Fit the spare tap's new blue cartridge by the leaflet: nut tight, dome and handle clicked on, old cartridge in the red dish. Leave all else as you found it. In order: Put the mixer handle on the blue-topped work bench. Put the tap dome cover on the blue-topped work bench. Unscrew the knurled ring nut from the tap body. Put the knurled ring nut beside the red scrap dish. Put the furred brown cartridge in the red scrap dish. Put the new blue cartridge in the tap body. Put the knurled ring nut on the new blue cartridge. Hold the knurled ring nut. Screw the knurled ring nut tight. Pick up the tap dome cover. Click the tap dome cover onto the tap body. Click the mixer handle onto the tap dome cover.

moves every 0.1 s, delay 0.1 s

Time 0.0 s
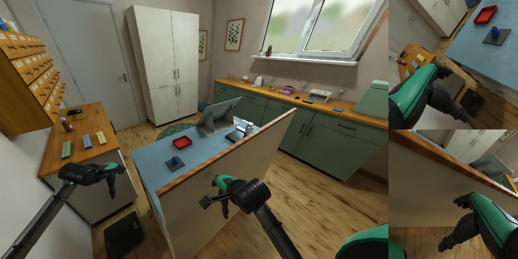C533 R524618320499600501482499598096t515488623i521606624m504606625r487607622l472604602e574607233 L419625340501600500517500402096t515512623i521394624m504394625r487393622l472396602e404597235 E489533

hold
R504499504 L504495501
R509498511 L510486503
R516495518 L519476505
R523491523 L525468507
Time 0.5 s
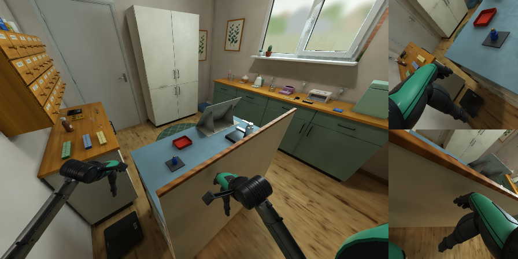C533 R526618323499600501482499598096t515488623i521606624m504606625r487607622l472604602e574608235 L422621341501600500517500402096t515512623i521394624m504394625r487393622l472396602e404597237 E489533

R529486524 L529464508
R532481523 L530462508
R534476520 L531461508
R536472518 L531461508
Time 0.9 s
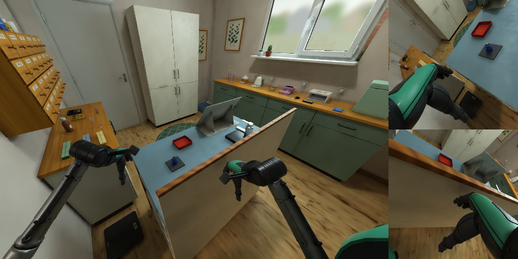C533 R541610333499600500482499598096t515488623i521606624m504606625r487607622l472604602e578607245 L436603344501600500517500402096t515512623i521394624m504394625r487393622l472396602e409595251 E489533

R537468514 L529462508
R536466511 L527465508
R530470508 L522472506
R522478504 L515480504
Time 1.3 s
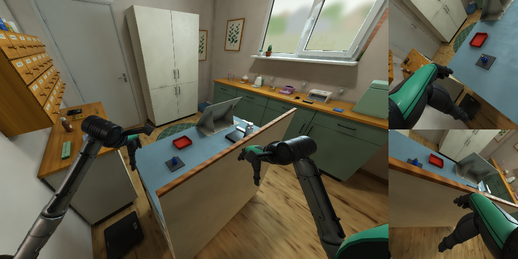C533 R554598338499600501481499598096t515488623i521606624m504606625r487607622l472604602e581605253 L446590347500600500517500402096t515512623i521394624m504394625r487393622l472396602e414592262 E489533

R512487501 L508489502
hold
hold
hold
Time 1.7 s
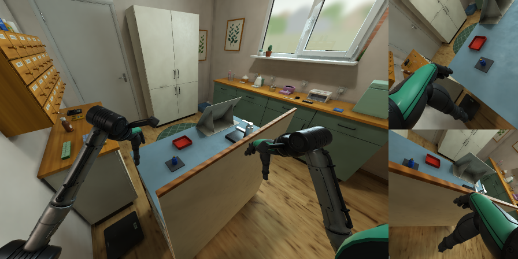C533 R559593339500600501481499598096t515488623i521606624m504606625r487607622l472604602e583604257 L449586348500600500517500401096t515512623i521394624m504394625r487393622l472396602e417590267 E489533

hold
B500499500
B501497500
B502494501
R501500501 B502491501
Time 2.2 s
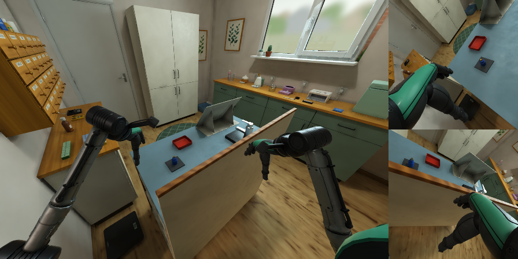C533 R559593339500600501482499598096t515488623i521606624m504606625r487607622l472604602e584604258 L449586348501600500517500401096t515512623i521394624m504394625r487393622l472396602e417590267 E489533

B502487501
B504484501
B505481502
B505478502
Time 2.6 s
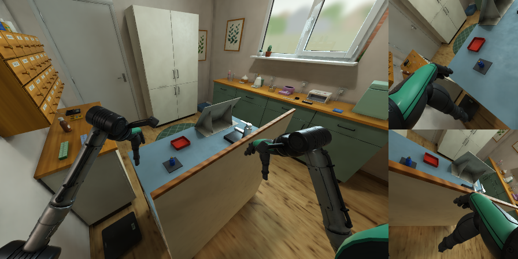C533 R559593339500600501482499598096t515488623i521606624m504606625r487607622l472604602e584604258 L449586348501600500517500401096t515512623i521394624m504394625r487393622l472396602e417590267 E489533

B505474503
B506472503
B507469503
B508466503
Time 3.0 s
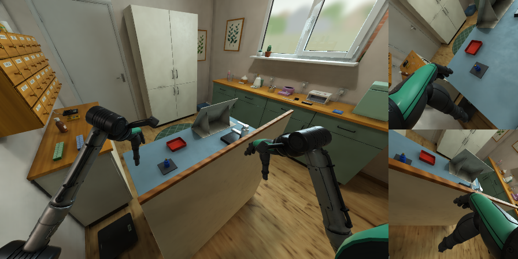C533 R559593339500600501482499598096t515488623i521606624m504606625r487607622l472604602e584604258 L449586348501600500517500401096t515512623i521394624m504394625r487393622l472396602e417590267 E489533

B509463504
B509460504
B510458504
B510455504
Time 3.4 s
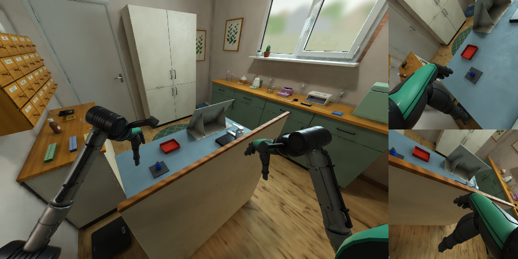C533 R559593339500600501482499598096t515488623i521606624m504606625r487607622l472604602e584604257 L449586348501600500517500401096t515512623i521394624m504394625r487393622l472396602e417590267 E489533

B511453504
B511450505
B512448505
B512446505
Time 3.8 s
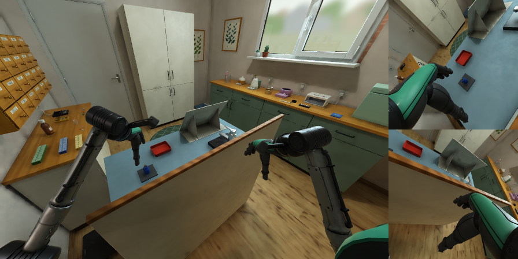C533 R559593339500600501482499598096t515488623i521606624m504606625r487607622l472604602e584604258 L449586348501600500517500401096t515512623i521394624m504394625r487393622l472396602e417590267 E489533

B513444505
B513442506
B514440506
B514439506
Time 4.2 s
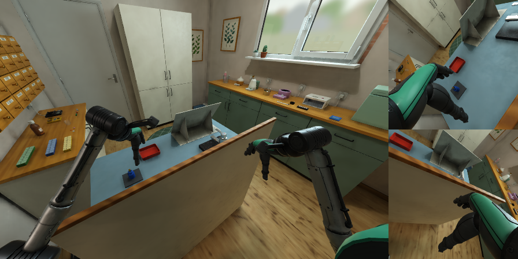C533 R559593339500600501482499598096t515488623i521606624m504606625r487607622l472604602e587604259 L449586348501600500517500401096t515512623i521394624m504394625r487393622l472396602e420590268 E489533

B515437506
B515436506
B515435506
B515434506
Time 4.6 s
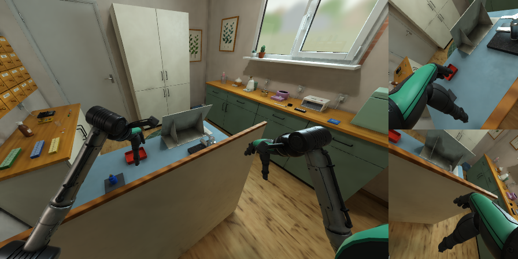C533 R559593339500600501482499598096t515488623i521606624m504606625r487607622l472604602e584604258 L449586348501600500517500401096t515512623i521394624m504394625r487393622l472396602e417590267 E489533

B516432506
B516431507
B516431507
B516431507
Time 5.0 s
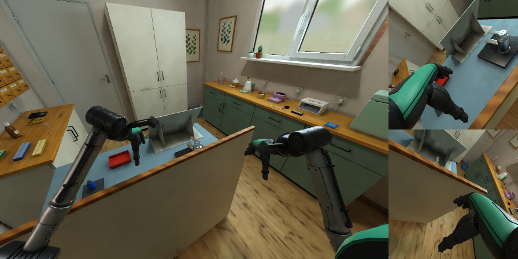C533 R559593339500600501482499598096t515488623i521606624m504606625r487607622l472604602e584604258 L449586348501600500517500401096t515512623i521394624m504394625r487393622l472396602e417590267 E489533

B516430506
B516429506
B516429507
B517430507
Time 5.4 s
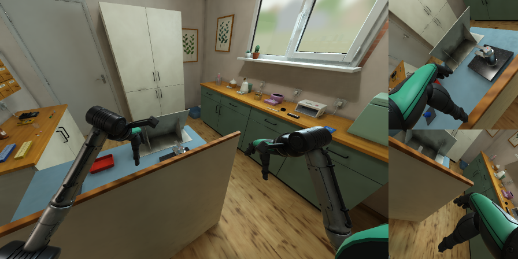C533 R559593339500600501482499598096t515488623i521606624m504606625r487607622l472604602e587604259 L449586348501600500517500401096t515512623i521394624m504394625r487393622l472396602e420590268 E489533

B517430507
B516430507
B516431507
B516432506
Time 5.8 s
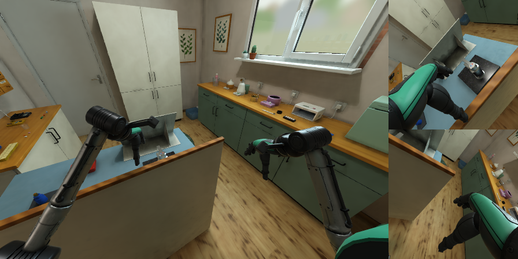C533 R559594339500600501482499598096t515488623i521606624m504606625r487607622l472604602e583604257 L449586348500600500517500401096t515512623i521394624m504394625r487393622l472396602e417590267 E489533

B515432506
B515433506
B515434506
B515435506
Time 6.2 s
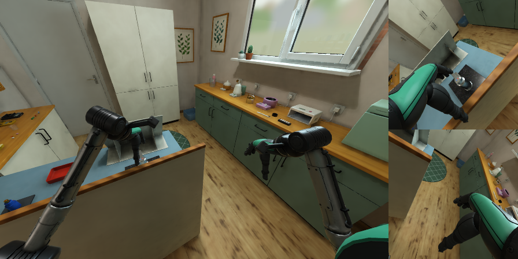C533 R559594339500600501482499598096t515488623i521606624m504606625r487607622l472604602e583604258 L449586348500600500517500401096t515512623i521394624m504394625r487393622l472396602e417590267 E489533

B515437506
B515439506
B514440506
B513441506
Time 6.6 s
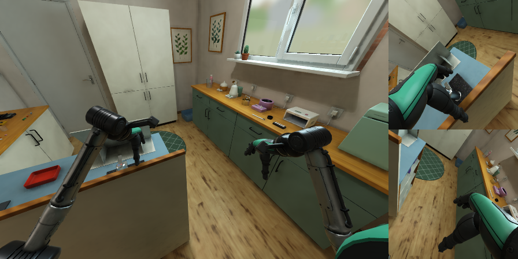C533 R558594339500600501482499598096t515488623i521606624m504606625r487607622l472604602e586604259 L449586348500600500517500401096t515512623i521394624m504394625r487393622l472396602e419590268 E489533

B513443506
B513446505
B512448505
B511450505
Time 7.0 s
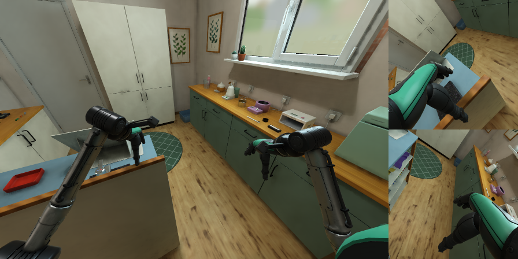C533 R558594339500600501482499598096t515488623i521606624m504606625r487607622l472604602e583604258 L449586348500600500517500401096t515512623i521394624m504394625r487393622l472396602e416590267 E489533

B511452505
B510455504
B510457504
B509459504
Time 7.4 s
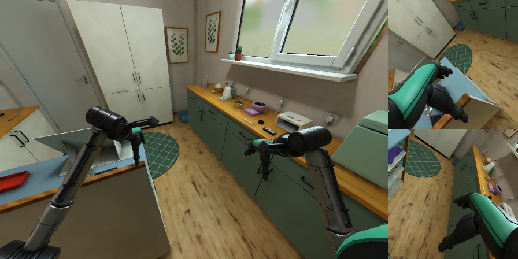C533 R558594339500600501482499598096t515488623i521606624m504606625r487607622l472604602e585604258 L449586348500600500517500401096t515512623i521394624m504394625r487393622l472396602e418590268 E489533

B509462503
B508465503
B507468503
B506471503
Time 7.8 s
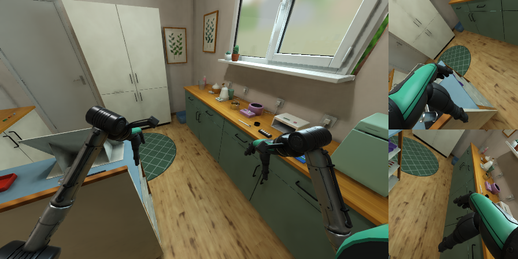C533 R558594339500600501482499598096t515488623i521606624m504606625r487607622l472604602e583604257 L449586348500600500517500401096t515512623i521394624m504394625r487393622l472396602e416590267 E489533

B506474503
B506477502
B505480502
B504483502
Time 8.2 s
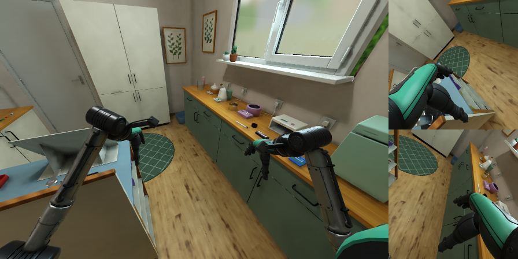C533 R558594339500600501482499598096t515488623i521606624m504606625r487607622l472604602e583604258 L449586348500600500517500401096t515512623i521394624m504394625r487393622l472396602e416590267 E489533

B503487501
B502490500
B501493501
B501496501
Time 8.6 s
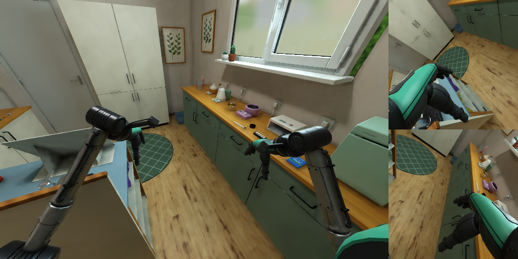C533 R558594339500600501482499598096t515488623i521606624m504606625r487607622l472604602e583604257 L449586348500600500517500401096t515512623i521394624m504394625r487393622l472396602e417590267 E489533

hold
B502498501
B504496504
B506494506
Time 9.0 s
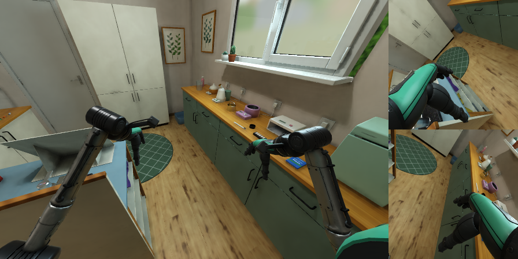C533 R559593339500600501482499598096t515488623i521606624m504606625r487607622l472604602e584604258 L449586348501600500517500401096t515512623i521394624m504394625r487393622l472396602e417590267 E489533

B508492507
B511490509
B513488512
B515486514
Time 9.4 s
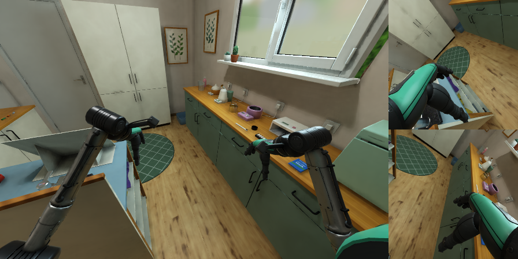C533 R558593339500600501482499598096t515488623i521606624m504606625r487607622l472604602e584604259 L449586348500600500517500401096t515512623i521394624m504394625r487393622l472396602e417590268 E489533

L500500501 B517484516
B519482517
B521480519
B524479521
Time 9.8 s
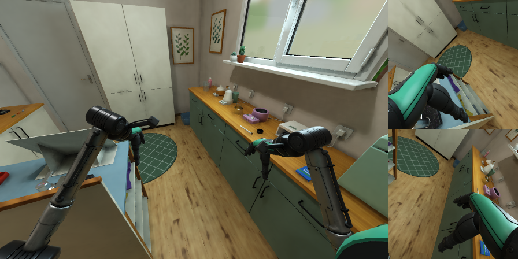C533 R559593339500600501482499598096t515488623i521606624m504606625r487607622l472604602e584604258 L449586348501600500517500401096t515512623i521394624m504394625r487393622l472396602e417590267 E489533

B526477523
B527475525
B529473526
B531472528
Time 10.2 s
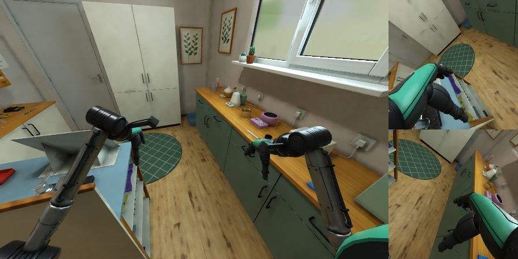C533 R559593339500600501482499598096t515488623i521606624m504606625r487607622l472604602e584604258 L449586348501600500517500401096t515512623i521394624m504394625r487393622l472396602e417590267 E489533

B533470529
B535468531
B536467532
B538466534
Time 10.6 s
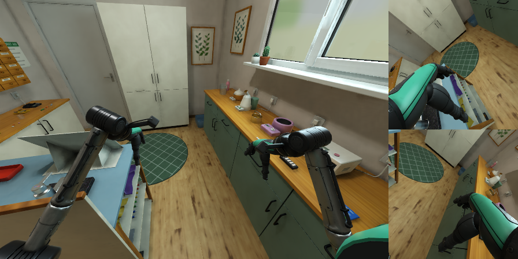C533 R559593339500600501482499598096t515488623i521606624m504606625r487607622l472604602e584604258 L449586348501600500517500401096t515512623i521394624m504394625r487393622l472396602e417590268 E489533

B539465535
B541464536
B542463537
B543461538
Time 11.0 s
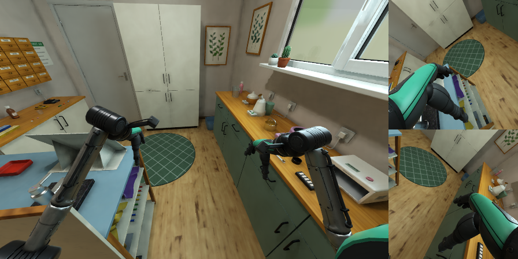C533 R559593339500600501482499598096t515488623i521606624m504606625r487607622l472604602e583604258 L449586348500600500517500401096t515512623i521394624m504394625r487393622l472396602e417590267 E489533

R500500501 B544460539
B545460540
B546460541
B547459541
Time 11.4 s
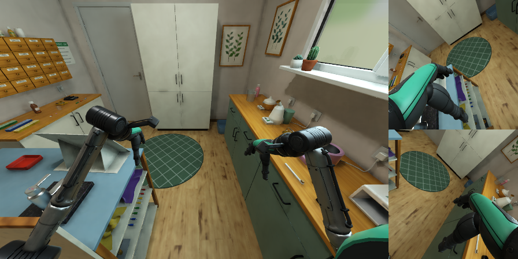C533 R558593339500600501482499598096t515488623i521606624m504606625r487607622l472604602e583604258 L449586348500600500517500401096t515512623i521394624m504394625r487393622l472396602e416590267 E489533

B547458542
B548457543
B549457543
B549456543
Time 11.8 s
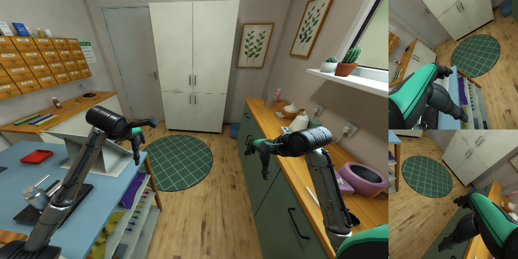C533 R559593339500600501482499598096t515488623i521606624m504606625r487607622l472604602e585604262 L449586348501600500517500401096t515512623i521394624m504394625r487393622l472396602e418590269 E489533

B549456543
B549457543
B549457543
B549457544
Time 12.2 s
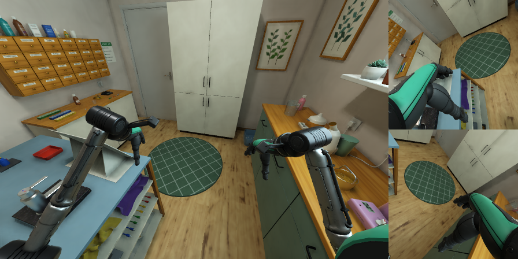C533 R558594339500600501482499598096t515488623i521606624m504606625r487607622l472604602e583604258 L449586348500600500517500401096t515512623i521394624m504394625r487393622l472396602e416590267 E489533

B549457544
B548457543
B548457542
B548458542
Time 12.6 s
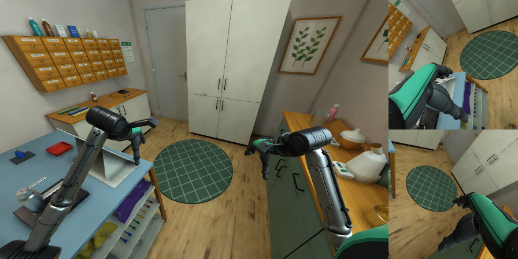C533 R559593339500600501482499598096t515488623i521606624m504606625r487607622l472604602e583604258 L449586348501600500517500401096t515512623i521394624m504394625r487393622l472396602e417590267 E489533

B547458541
B546459541
B545460540
B544460539
